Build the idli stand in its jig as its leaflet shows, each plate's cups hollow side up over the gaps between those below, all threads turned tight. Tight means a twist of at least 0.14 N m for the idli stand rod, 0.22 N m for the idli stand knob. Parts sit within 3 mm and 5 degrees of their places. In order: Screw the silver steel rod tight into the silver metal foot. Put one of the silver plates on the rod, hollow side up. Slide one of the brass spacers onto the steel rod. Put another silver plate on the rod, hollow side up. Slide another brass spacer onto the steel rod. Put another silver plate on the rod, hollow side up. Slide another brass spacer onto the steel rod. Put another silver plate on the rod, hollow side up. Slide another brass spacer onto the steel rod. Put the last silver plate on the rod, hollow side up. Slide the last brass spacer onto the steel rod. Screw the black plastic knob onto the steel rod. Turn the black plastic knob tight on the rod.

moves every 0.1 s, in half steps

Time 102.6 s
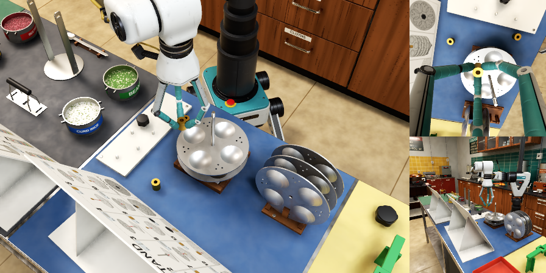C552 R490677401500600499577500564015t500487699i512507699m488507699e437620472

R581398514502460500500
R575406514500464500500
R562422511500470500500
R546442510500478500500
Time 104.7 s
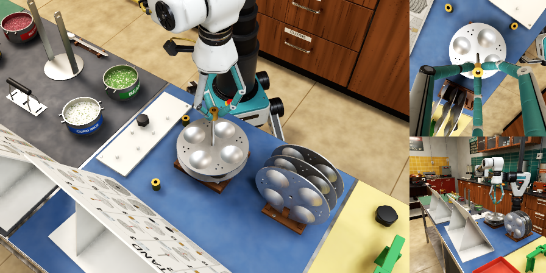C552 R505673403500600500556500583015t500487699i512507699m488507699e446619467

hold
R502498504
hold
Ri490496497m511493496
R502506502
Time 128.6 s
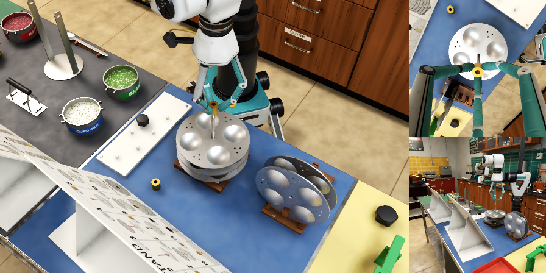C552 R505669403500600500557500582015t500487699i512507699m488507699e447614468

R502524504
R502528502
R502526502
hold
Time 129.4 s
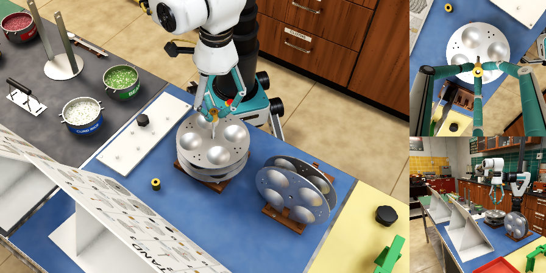C552 R505674403500600500557500582015t500487699i512507699m488507699e446617468

R502502504
R502518504e496506500
R502540502e494516500
R500564502e492526498
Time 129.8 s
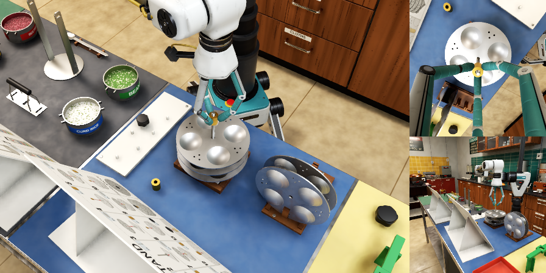C552 R505678403500600500557500582015t500487699i512507699m488507699e446617468

R502578502e490536498
R502574502e492532498
R502558502
R502536502
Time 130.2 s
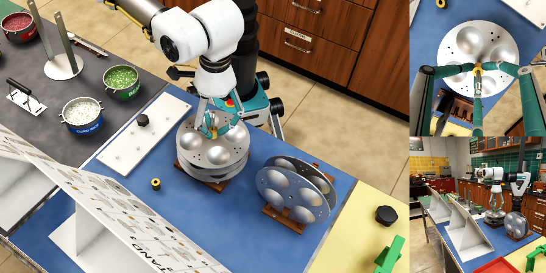C552 R505690403500600500557500582015t500487699i512507699m488507699e444622468

hold
hold
Ri492494497m508495497
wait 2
Rt500504499i496497499m504497499
Rt500499500i499500500m500499500
Ri501500500m499500500
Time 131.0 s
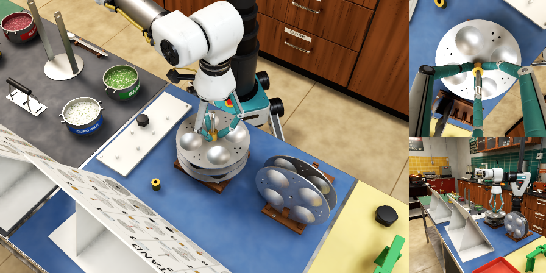C552 R505691403500600500557500582017t500486699i513508699m488508699e444623468

Rt500498500i501501500m498501500
Rt500498500i502501500m498501500
Rt500497500i502501500m497501500
Rt500493500i506503500m494503500
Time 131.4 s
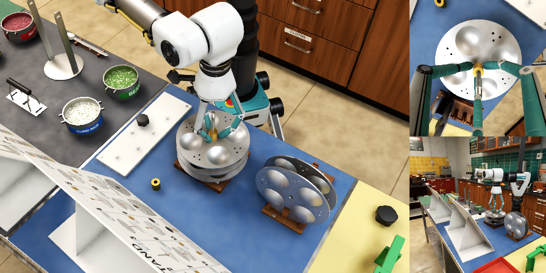C552 R505692403500600500557500582023t500482699i515510699m484509699e444623468

Rt500493500m494503500
Ri504502500
hold
R500484504t500495500i505503500m495503500
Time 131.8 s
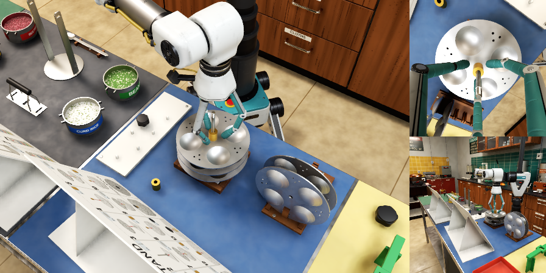C552 R505692403500600500557500582035t500476699i521512699m479512699e444623468

R500462504t500489500i510505500m491506500
R502428504t500485500i513507500m487508500
R502398504t500484500i514508500m486508500
R516384501496500504500t500484500i515508500m485508500
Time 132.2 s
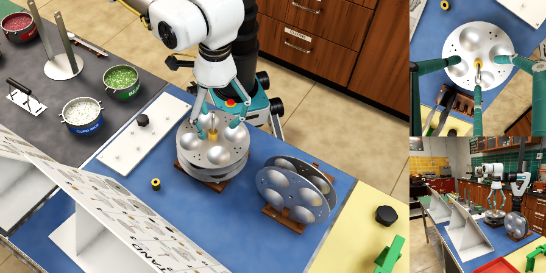C552 R505680403500600499557501582073t500456699i537521700m463521699e445619468

R536392496488500509500t500484500i515509500m485508500
R565416489479500515500t500484500i515509500m485509500
R589446482469500523500t500484500i514509500m485509500
R605472477463500526500t500484500i514508500m486508500
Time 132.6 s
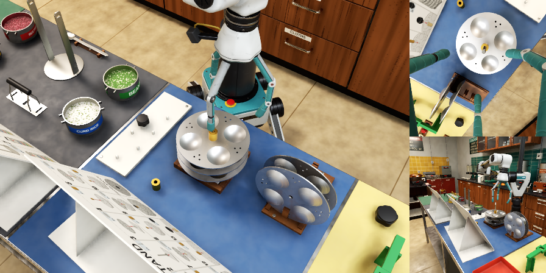C552 R513668400493599490556512582114t500437699i554532700m445532700e453611466

R611486475461500528500t500484500i514508500m486508500
R613490475459498526500t500484500i515508500m486508500
R611492475459498526500t500484500i515508500m486508500e613470485
R611492475459500526500t500484500i514508499m486508499e621470492
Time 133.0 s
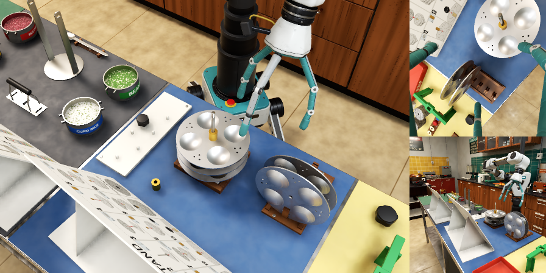C552 R530666394478592468552538576159t500414699i575543700m426543700e470605463

R611494475459500528500
R607496475459500526500m496503500
R599504477459498526500
R583516478459498526500
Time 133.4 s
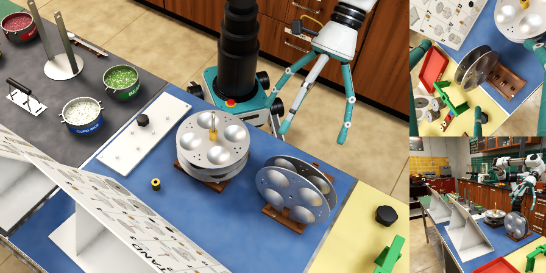C552 R548665387463576447543565563175t500404699i583548699m417549699e492602463

R569528479459500528500
R553540483459500528500
R539550484459500528500
R525562487459498526500
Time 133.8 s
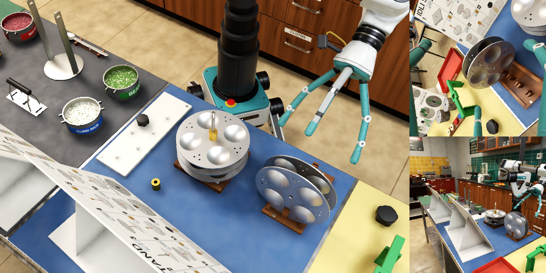C552 R556671383452555432531583546175t500404699i583548699m417549699e509605464

R513570487459498526500
R503580488459498528500
R497584488459500528500
R493586488459500528500
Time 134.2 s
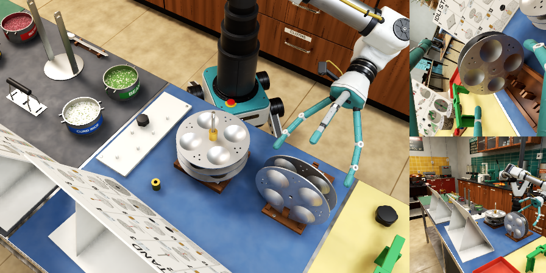C552 R556683379446530422517595525175t500404699i583548699m417549699e520615465

R493586488461500526500
R492582490463498526500
R494572492467498522500
R494552496475498517500
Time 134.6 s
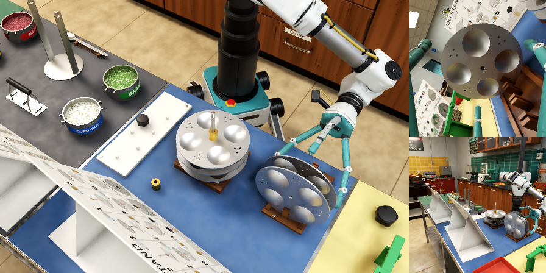C552 R554695377443506418503600505175t500404699i583548699m417549699e531632467

R498528500
R500510502492500504500
hold
hold
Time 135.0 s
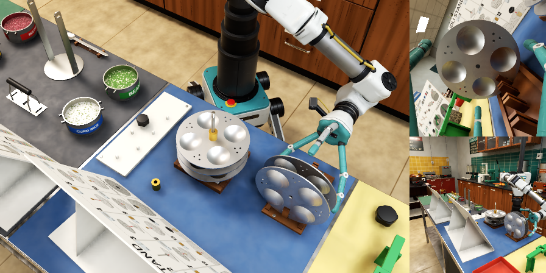C552 R554697376443500418501600500175t500404699i583548699m417549699e533638468

hold
R490496490502500500500
R481496477504500498500
R475496469
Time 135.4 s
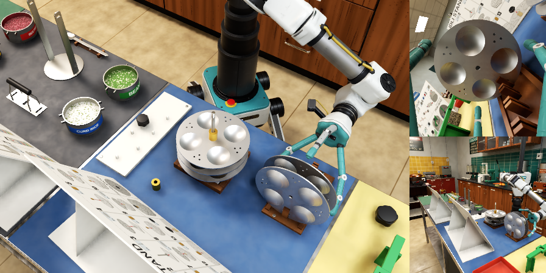C552 R552697374443501418501600501175t500404699i583548699m417549699e532638467

R477496471
R485496481
hold
hold
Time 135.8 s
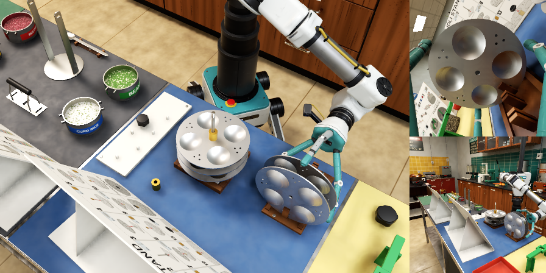C552 R550697371443502418501600502175t500404699i583548699m417549699e530638466

Rt500503500i496498500m503498500
Rt500506500i494497500m504497500
Ri495497500m504497500
R502498502t500505500i495497500m504497500
R502498502t500500501i495497500m504497500
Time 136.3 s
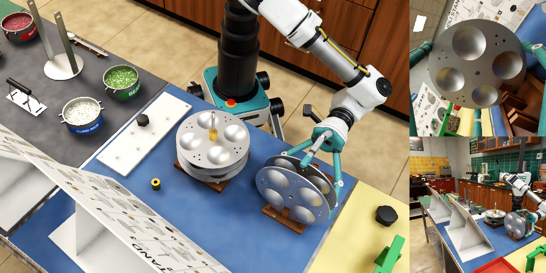C552 R549697370443502418501600502167t500409699i577545699m422545699e530638466

Rt500507502i491495503m508495503
Rt500523505i473484506m526485506
Rt500539504i455474504m545475505
Rt500542504i448470502m551471503
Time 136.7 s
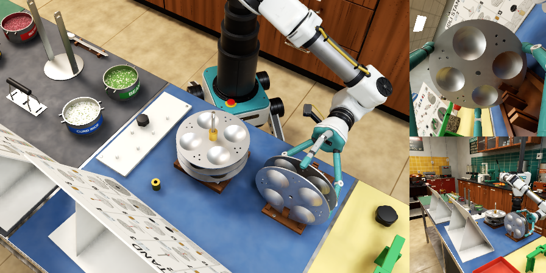C552 R550696370443502418501600502162t500413700i575544699m424544700e530638466

Rt500540504i448469502m551470503
Rm551469503
Rm550469503
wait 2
R500478502
R500454502
R500426502500500500500
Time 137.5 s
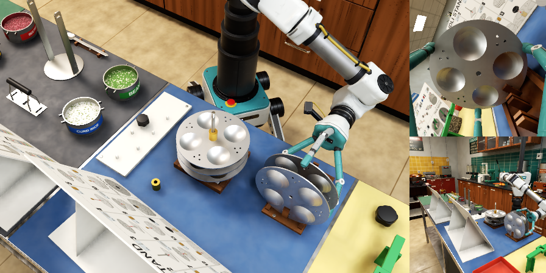C552 R550693370444502418501600502161t500414700i575544699m424545700e530636466

R502412504502502496500
R502410504509506486500
R506414504515510477500
R506418506522514469500
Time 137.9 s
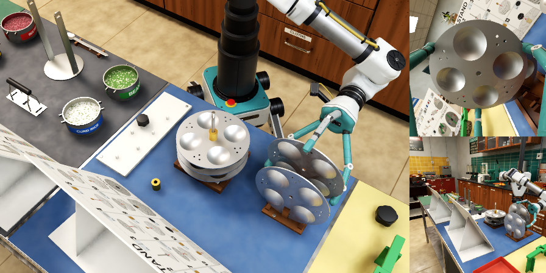C552 R550680371441512420510599507161t500414700i575544699m424545700e526624465

R506424506524516465500
R502430508524516465500t500538504m551470503
R496438510524516463500
R487444513524516463500
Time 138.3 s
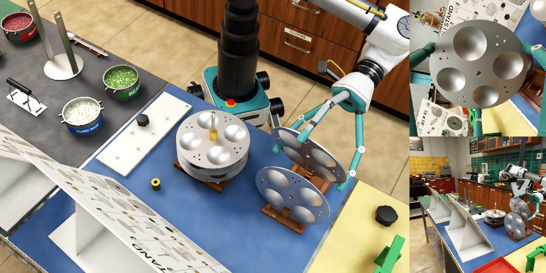C552 R550672372439532427528594517161t500414700i575544699m424545700e521615465

R479452517526518463500
R469460523526518463500
R461468526526516463500
R451474530524516463500e426468490
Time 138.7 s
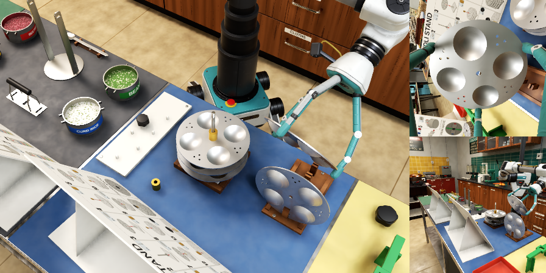C552 R545667375441554440549583527161t500414700i575544699m425545700e511609464

R442482535524516463500e414474490
R438486537524516463500e408484488
R436490539526518463500
R434490539526518463500
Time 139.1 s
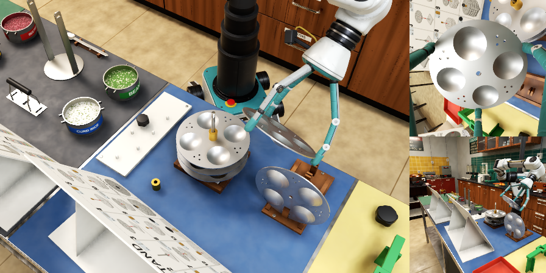C552 R536666382450573453568566532161t500414700i575544699m425545700e496605462

R432494539526518463500
R432494539526516463500
R432494541526516465500
R430494541526516465500
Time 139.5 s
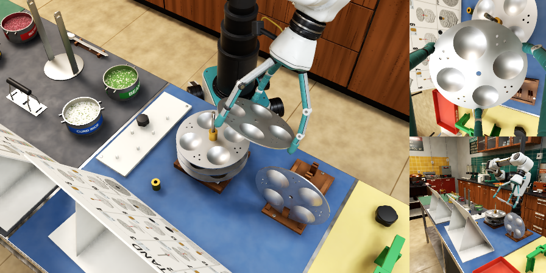C552 R525666389463588469583546533161t500414700i575544699m425545700e478606462

R430494539526518463500
R430496539526518463500i448470502
R430496539526518463500
R430498539526516463500
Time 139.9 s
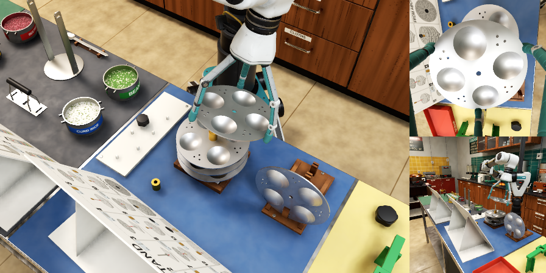C552 R513667397483598487594520528161t500414700i575545699m424545700e462610464

R432500539524516465500
R444512531519514471500
R459522524515510479500
R479534515
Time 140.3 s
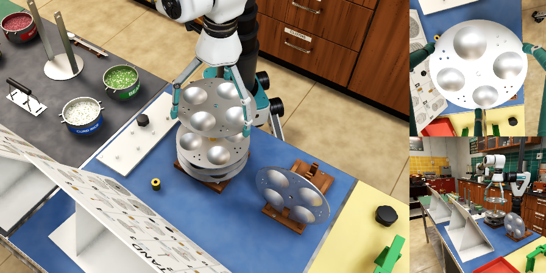C552 R505670402499600499597502522161t500414700i575545699m424545700e448615467

R492534510
R500524506
hold
hold
